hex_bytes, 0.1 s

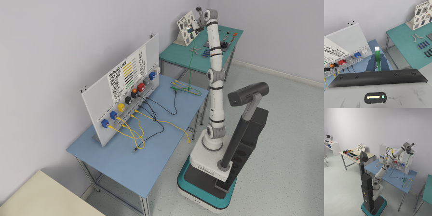R 209 640 1394, -43 70 57, 79 0 61, 14. Base. Camera 1254, 0 72 69, 100 0 0

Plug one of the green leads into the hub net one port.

800800800800800800FFF800800800
